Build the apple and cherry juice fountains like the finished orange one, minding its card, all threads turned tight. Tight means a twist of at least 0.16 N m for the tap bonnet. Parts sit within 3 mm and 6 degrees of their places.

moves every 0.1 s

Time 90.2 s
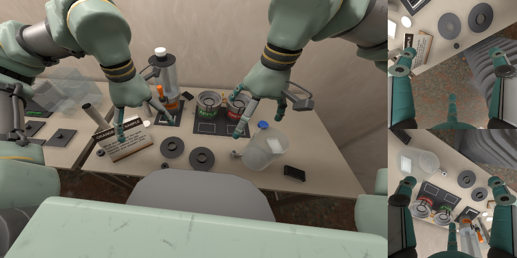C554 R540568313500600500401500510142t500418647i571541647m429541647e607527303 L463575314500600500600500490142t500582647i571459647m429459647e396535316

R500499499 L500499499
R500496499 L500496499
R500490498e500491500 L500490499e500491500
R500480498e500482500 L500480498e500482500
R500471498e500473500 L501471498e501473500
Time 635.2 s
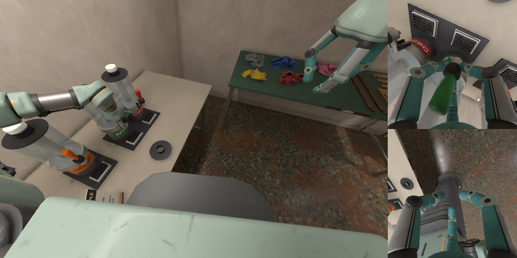C554 R573543315500600500550500413032t500476647i521512646m479512646e625511277 L407629360484594529547533418031t500524646i519488647m480489646e372552292

hold
hold
L500498499t500496499i494504498m506502498
L500498499500496500500t500501500i500501500m500501500
L501498500500480500500t500502500i501499500m499499500
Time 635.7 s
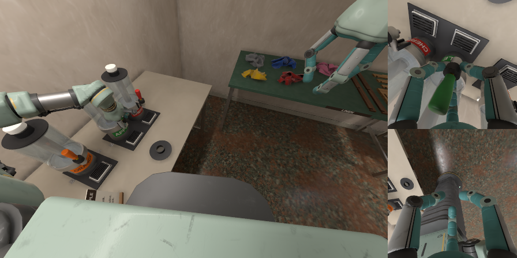C554 R573543315500600500550500413032t500476647i521512646m479512646e625511277 L407629360484595528549533419033t500526647i520488647m479489647e372552292

L502498500500462500500t500502500i502499500m498499500
L503498501500449500500t500503500i503498500m497498500
L503498501500443500500t500503500m497498500
L502499502500441500500t500502500i503498500m497498500
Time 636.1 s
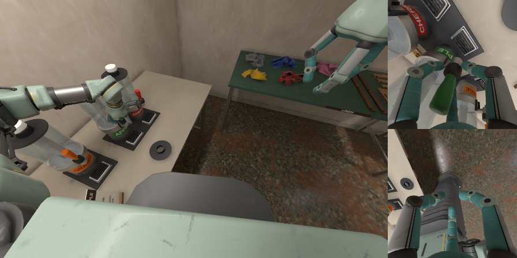C554 R573543315500600500550500413032t500476647i521512646m479512646e625511277 L407629360471595514585532459040t500529647i523486647m476486647e377553300

L501499501500441500500
L501498501500441500500
L500498501500444500500
L500498500500460500500
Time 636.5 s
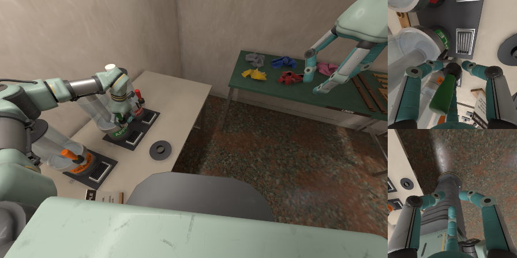C554 R572543315500600500550500413032t500476647i521512646m479512646e625511277 L407629360469595493592532522043t500530647i525485647m475486647e385555308

hold
hold
hold
hold
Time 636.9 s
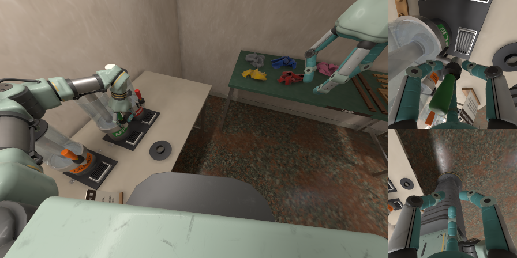C554 R572543315500600500550500413032t500476647i521512646m479512646e625511277 L407629360470595489589532532043t500530647i525485647m475486647e386555309

L501499499500501501500t500494500i495504500m505503500
L500499498
L500499498500501501500t500494500i495504500m505503500
L500498498500501500500i494503500m505503500
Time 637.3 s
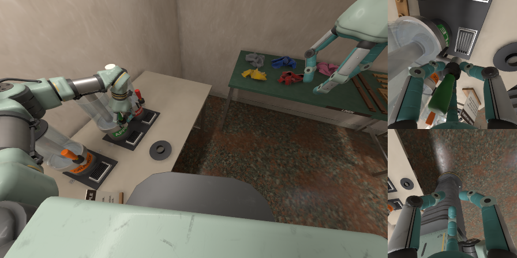C554 R573543315500600500550500413032t500476647i521512646m479512646e625511277 L407629360469595490589533531034t500525647i521488647m479488647e386555309

L500499498500502500500t500498499i497501499m502501499
L500499498500505500500t500493497i491505495m508504496
L500499498500519500500t500488495i485509492m514508493
L500499497500536500500t500485494i482511490m517509491
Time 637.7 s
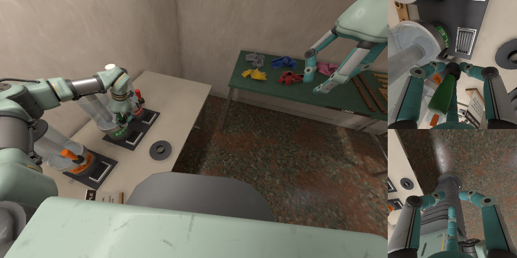C554 R572543315500600500550500413032t500476647i521512646m479512646e625511276 L407629360468595493592533520030t500523646i520488647m480489646e386555309

L500499496500550500500t500486494
L500499496500556500500e482498482
L499499496500558501500
L499498496500559501500
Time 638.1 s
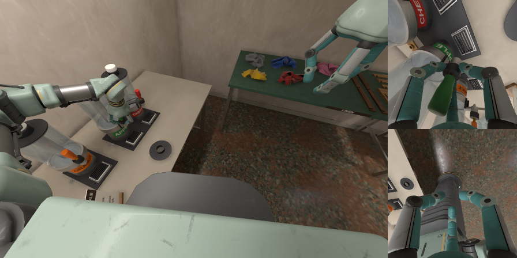C554 R572543315500600500550500413032t500476647i521512646m479512646e625511277 L407629359470595511589532467030t500523646i519488647m480489646e379553302

L498498496500559500500
L498498497500556500500
L498498497500540500500
L499498498
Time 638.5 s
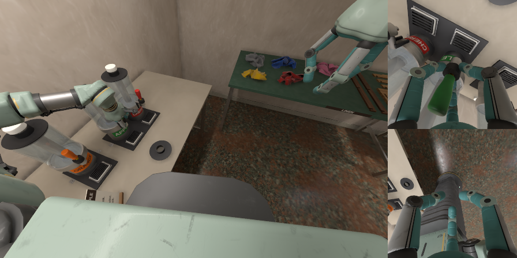C554 R573542315500600500550500413032t500476647i521512646m479512646e625511277 L407629359482595527551533421030t500523646i519489647m480489646e372552293

hold
hold
hold
hold
Lt500493497i491506496m509505496
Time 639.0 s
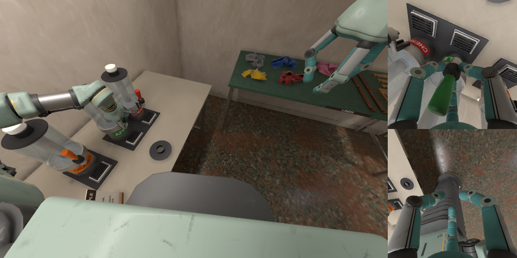C554 R572543315500600500550500413032t500476647i521512646m479512646e625511277 L407629359484595528547532418030t500523646i520489647m480489646e371552292

L500498499501496500500t500499500i499500500m501500500
L501498499501480500500t500501500i501499500m499499500
L502498500500462500500t500502500i502499500m498499500
L502498501500449500500t500504500i502498500m496499500
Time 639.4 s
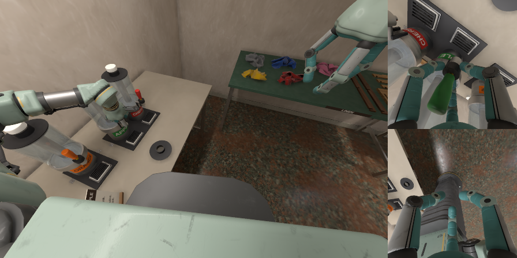C554 R573542315500600500550500413032t500476647i521512646m479512646e625511277 L407629359477595523567532433035t500526647i523488647m478487646e373553295

L503498502500443500500t500505500i504497499m496498500
L502499502500442501500t500504500
L502499502500441501500t500502500i502499500
L501499501500441501500m499499500
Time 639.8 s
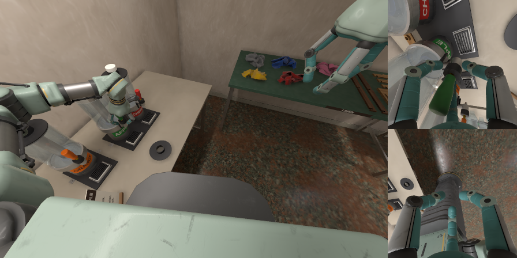C554 R572543315500600500550500413032t500476647i521512646m479512646e625511277 L407629360467594503594533490043t500530647i526485647m475486647e381554304

L501498501501444500500
L501498500501460500500
hold
L500499498
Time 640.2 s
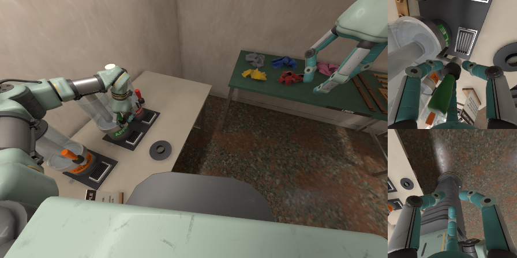C554 R572543315500600500550500413032t500476647i521512646m479512646e625511276 L407629360469594489589533531044t500530647i526485647m475485647e386556309

L500499498500499500500
hold
hold
L499498499500501500500t500495500i495503500m504502500
hold
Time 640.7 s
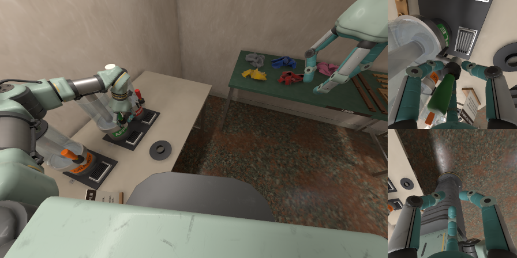C554 R573542315500600500550500413032t500476647i521512646m479512646e625511277 L407629360469594489589533531039t500528647i523486647m476486647e386556309

Lt500495500i495503500m504503500
L499499498500501500500t500499500i495503500m504503500
L499499498500502500500i499501500m504503500
L500499498500505500500t500496499i495503498m503502499
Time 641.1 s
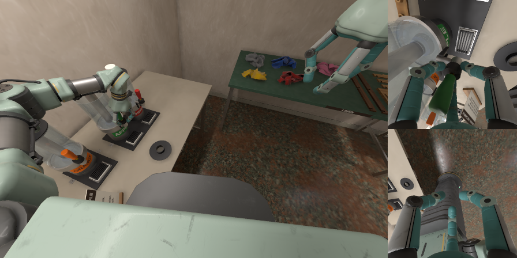C554 R572543315500600500550500413032t500476647i521512646m479512646e625511277 L407629360469595490590533530034t500527647i521488648m479489647e386556309

L500499498500520500500t500490497i489506495m509504496
L500499497500536500500t500488495i487507493m511506494
L500499496500550500500t500489496
L499498495500556500500t500490496i489508494m511505495
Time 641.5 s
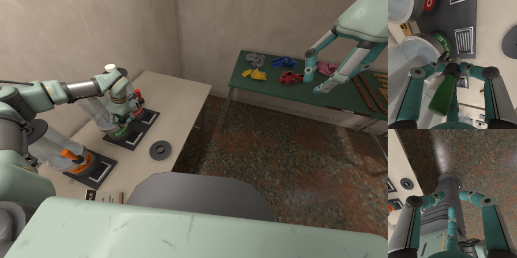C554 R572543315500600500550500413032t500476647i521512646m479512646e625511276 L407629359468595503594533491031t500524646i519488646m479489646e383554306

L499498495500558500500t500489496i488509494m513506494
L498498495500559500500t500488495i486510493m515507493
L498498496500559500500t500486495i484511492m516508493
L498498496500556500500
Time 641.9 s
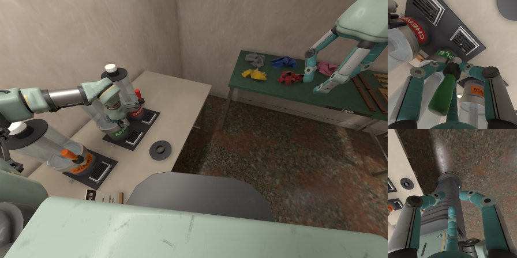C554 R572543315500600500550500413032t500476647i521512646m479512646e625511276 L407629359477595523567532433031t500524646i520489647m480489646e375552297

L498498497500540500500t500487495
hold
hold
hold
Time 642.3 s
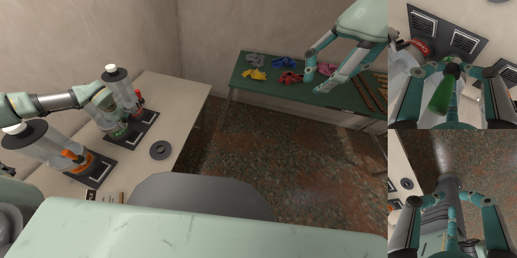C554 R573542315500600500550500413032t500476647i521512646m479512646e625511277 L407629359484595528547532418031t500524646i520489647m480489646e371552292

hold
hold
Lt500494497i491506496m508504496
L500498498500496500500t500499500i499500500m501500500
L500498499500480500500t500501500i501499500m499499500
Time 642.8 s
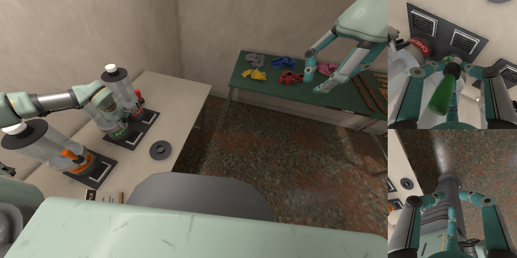C554 R572543315500600500550500413032t500476647i521512646m479512646e625511277 L407629359484595528547532418032t500525646i521488647m480488646e371552292

L501498500500462501500t500502500i502499500m498499500
L502499501500448501500t500504500i502499500m496499500
L503499502500443501500t500504500i502498499m496498500
L503498502500441500500
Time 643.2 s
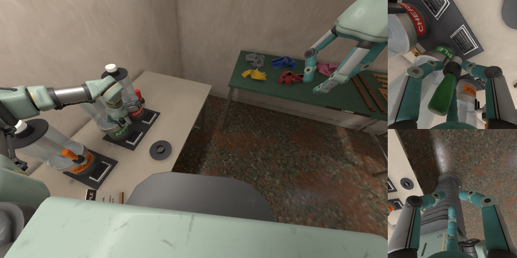C554 R573543315500600500550500413032t500476647i521512646m479512646e625511277 L407629359471595514585532459041t500529647i524486647m476486646e377553300

L502498502500441500500t500501500i502499500m498499500
L501498501500441501500i501499500
L500499500500444501500
L500498500500461501500
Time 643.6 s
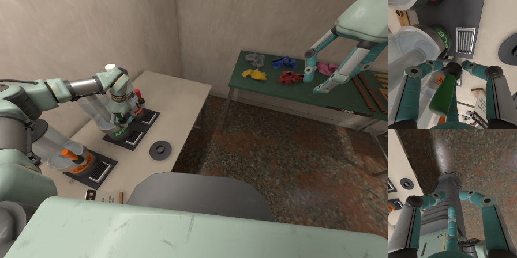C554 R572543315500600500550500413032t500476647i521512646m479512646e625511277 L407629359468595492592533522043t500530647i525485647m475486646e385555308

L500498499501479500500
hold
hold
hold
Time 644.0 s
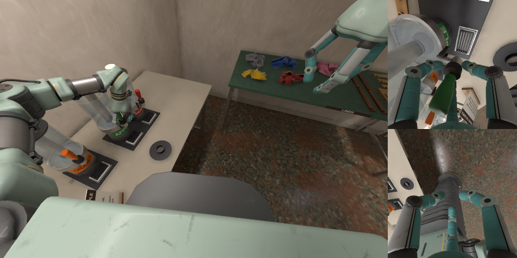C554 R572542315500600500550500413032t500476647i521512646m479512646e625511277 L407629359470595489589532532043t500530647i525485647m475486646e386555309

hold
L501499499500501500500t500495500i495503500m504502500
L501499499500502500500
L501499499t500495500i495503500m504502500
L501499499500502501500t500499500i495503500m504502500
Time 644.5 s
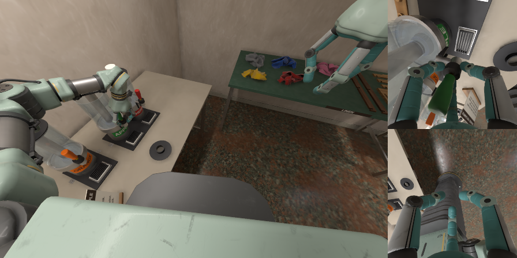C554 R573543315500600500550500413032t500476647i521512646m479512646e625511277 L407629359469595489590532531035t500526647i521487647m478487646e386555309

Li499501500m504502500
L500499498500505500500t500498499i499501499m501500500
L500499498500519500500t500493497i492505496m506504497
L500499497500536500500t500489496i487508494m511506495
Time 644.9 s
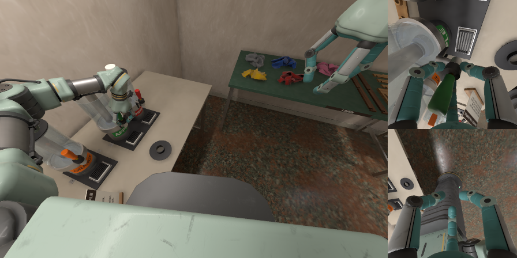C554 R572543315500600500550500413032t500476647i521512646m479512646e625511277 L407629359468595492591533524032t500525647i520488647m480489647e386555309

L500499496500550500500i487508494
L500498495500556500500m511506495
L499498495500559500500
L499498496500559500500i488509494m512506494
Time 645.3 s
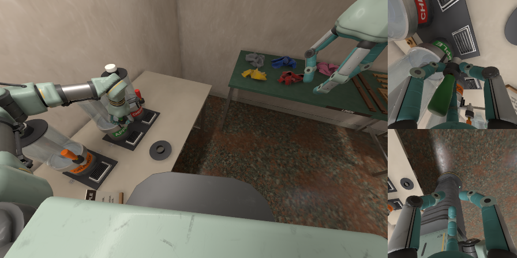C554 R572543315500600500550500413032t500476647i521512646m479512646e625511276 L407629359468594509591533475031t500524646i519488647m480489646e379553302

L498498496500559500500
L498498496500556500500t500489496i486510493m514507494
L499498497500540500500t500487495i484511492m515508493
Li483511491m516508492
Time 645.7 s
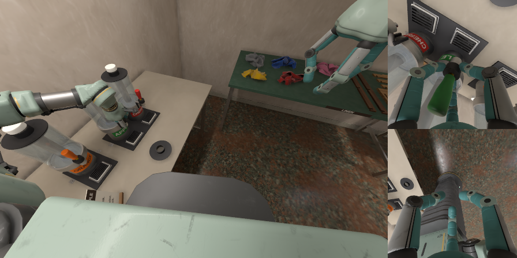C554 R573542315500600500550500413032t500476647i521512646m479512646e625511277 L407629359481595526555533423030t500524646i520488647m481489646e372552293

hold
hold
Lt500489496i485510493m513507494
Lt500491497i487509494m511506495
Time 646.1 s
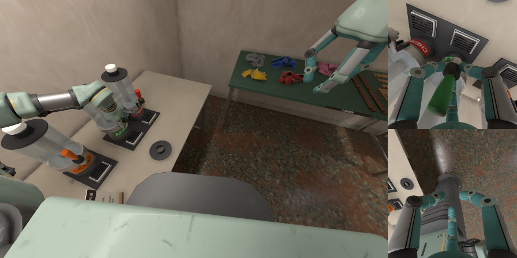C554 R573543315500600500550500413032t500476647i521512646m479512646e625511277 L407629359484595528546532417030t500524646i520488647m481489646e371552292

Li488509494
hold
hold
L501498498
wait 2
Lt500496499i494504498m506503498
L501497498500496500500t500501500i500501500m501500500
L501498498500480500500t500502500i501499500m499499500
L502498499500462500500t500503500i502499500m498499500
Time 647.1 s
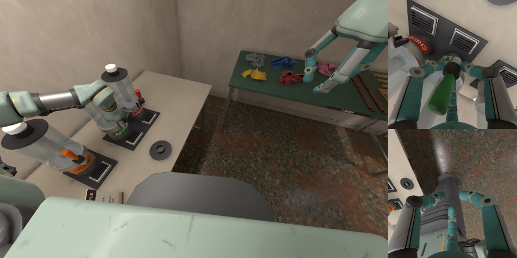C554 R573542315500600500550500413032t500476647i521512646m479512646e625511277 L407629359481595526556532424034t500526647i522487647m480487647e372552293

L503499500500449501500t500504499i502498499m497499499
L503498502500443501500t500503500i503497499m496498500
L502498502500442501500t500502500i503498499m496498500
L501498502500441501500i502499500
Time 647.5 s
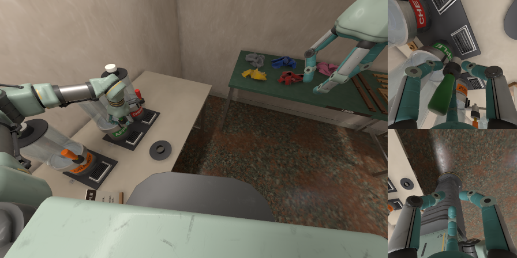C554 R573543315500600500550500413032t500476647i521512646m479512646e625511277 L407629359469595508591532474042t500529646i525485646m476485647e379553302

L500499501500441500500
L500498501501444500500m499500500
L500498500501460501500
hold
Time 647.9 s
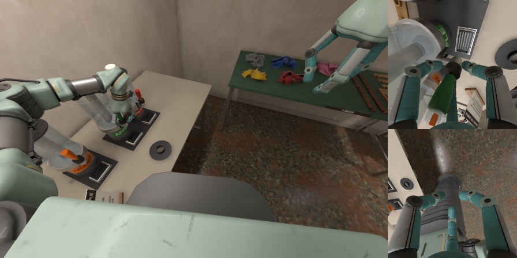C554 R572543315500600500550500413032t500476647i521512646m479512646e625511276 L407629359469594490590533529043t500529647i526485647m475485647e386555309

hold
L501499499500499500500
L500499499
hold
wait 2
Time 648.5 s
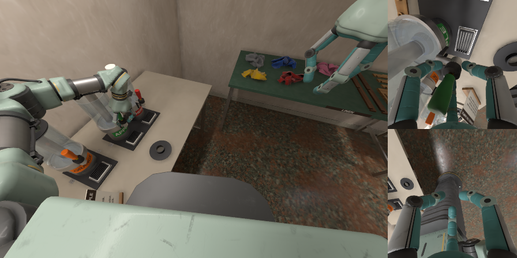C554 R573543315500600500550500413032t500476647i521512646m479512646e625511277 L407629359469594489589533531043t500529647i526485647m475485647e386555309

hold
L500499499
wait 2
L500499499t500495500i496503500m504503500
L499499498
L499499498500501499500t500495500i495503500m504503500
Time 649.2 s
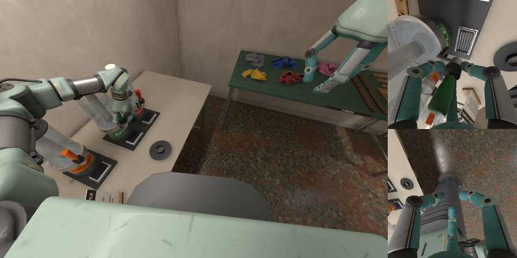C554 R572543315500600500550500413032t500476647i521512646m479512646e625511277 L407629360469594489589533531037t500526647i523487647m477487647e387555309

Lt500501500i495503500m505502500
L499499498500502500500i495503500m505502500
L500499498500505500500t500498499i499501499m501500499
L500499498500519500500t500491498i493504497m506503497
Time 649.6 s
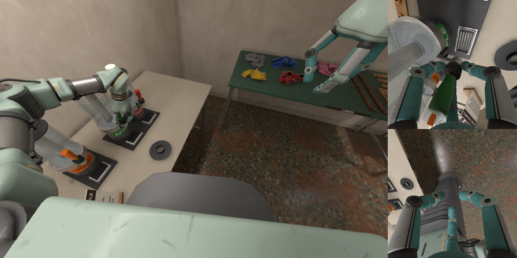C554 R572543315500600500550500413032t500476647i521512646m479512646e625511277 L407629359469595490591532527034t500527647i521488647m480489647e386555309

L500499497500536500500t500486495i487507493m512507494
L500499496501550500500t500485494i483510491m516509492
L499498495501556500500i484511491
L499498495500558500500
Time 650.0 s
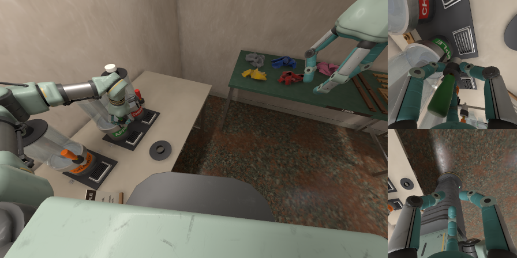C554 R572543315500600500550500413032t500476647i521512646m479512646e625511276 L407629359469595509591532475031t500524646i519488646m481489646e381553304

L499498495500559500500i485512492
L498498496500559500500
L498498496500556500500
L498498496500540500500
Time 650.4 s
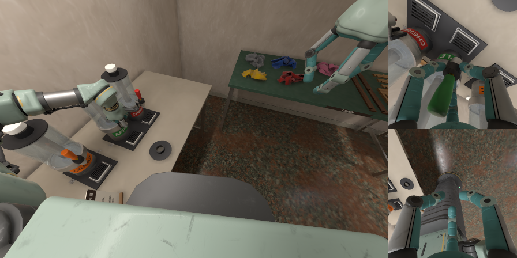C554 R572542315500600500550500413032t500476647i521512646m479512646e625511276 L407629359479595524561532428031t500524646i520488646m481489646e373552295

L499498497
L500498498500507500500
L500498498
hold
hold
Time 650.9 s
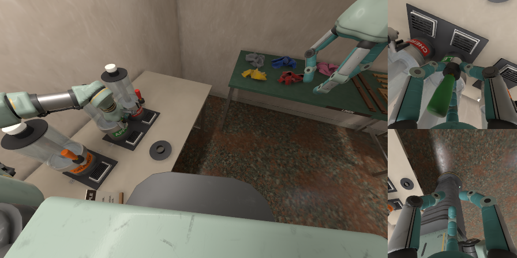C554 R572543315500600500550500413032t500476647i521512646m479512646e625511276 L407629359485595528546532417031t500524646i520488647m481489646e371552292

Lt500494498i491506496m508504497
L500498498500495500500t500501500i499500500m501500500
L501498498500480500500t500501500i501499500m499499500
L502498499500462500500t500503500i502499500m497499500
L502499501500448501500t500503500i502499500m496499500
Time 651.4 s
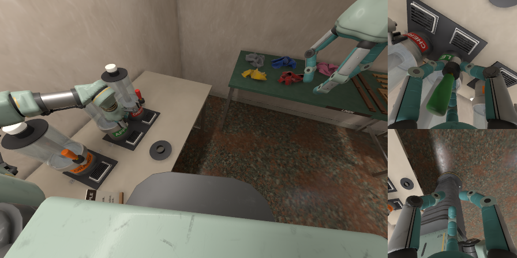C554 R573542315500600500550500413032t500476647i521512646m479512646e625511277 L407629359482595526556532423035t500526646i523487647m480488646e373552295

L502499502500442501500i501499499m497499500
L502499502500441501500t500501500
L502498502500441500500i502499500m498499500
L501498501500441500500m498499500
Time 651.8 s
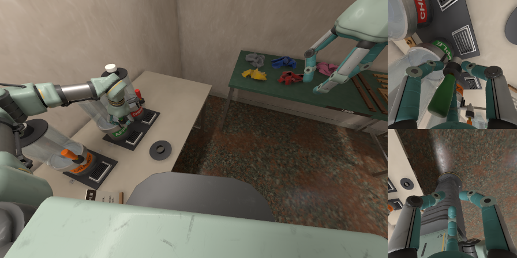C554 R572543315500600500550500413032t500476647i521512646m479512646e625511277 L407629359468595506593532482040t500528646i524486647m476487646e381554304

L501498501500444500500t500501500m498499500
L500498500500460501500m499499500
hold
hold
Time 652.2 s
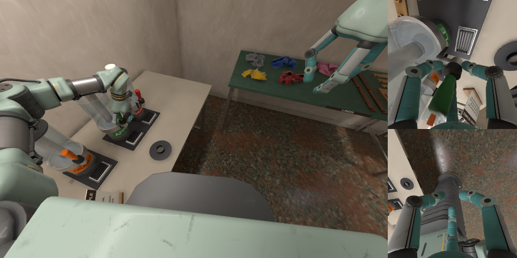C554 R572543315500600500550500413032t500476647i521512646m479512646e625511276 L407629359469595489589533531043t500529646i525485647m475486646e386555309

hold
hold
Lt500496500i495503499m504502500
L501498499501501500500
Lt500496500i495503500m504502500
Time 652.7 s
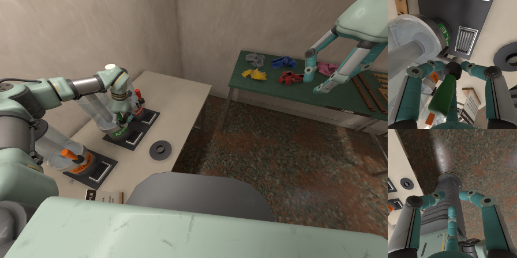C554 R573542315500600500550500413032t500476647i521512646m479512646e625511277 L407629359469595489589533531037t500527647i522487646m477487646e386555309

L501498498501502500500t500501500i496502500m504502500
L500498498500502500500i501500500m504502500
L500499498500505500500i501500500m504502500
L500499498500519500500t500498499i497502499m502501499
